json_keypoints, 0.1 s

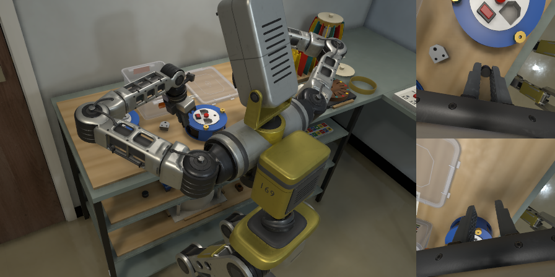R 370 -309 985, 0 0 -100, -89 -45 0, 30. L 369 -1 933, 1 -26 -97, -100 -7 1, 16. Base. Camera -357 618 1705, 52 -54 -66, -67 -74 7
{"right": {"points": [370.3, -309.0, 1105.0, 392.5, -298.0, 984.9, 347.5, -320.9, 985.1]}, "left": {"points": [367.6, 29.6, 1048.6, 351.4, -2.5, 932.7, 387.1, 0.0, 932.5]}, "base": [0.0, 0.0, 0.000]}

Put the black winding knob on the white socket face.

{"right": {"points": [370.3, -309.4, 1104.9, 392.5, -298.3, 984.8, 347.5, -321.2, 985.0]}, "left": {"points": [361.7, -31.3, 1063.5, 355.0, -63.1, 947.6, 375.2, -61.1, 947.6]}}
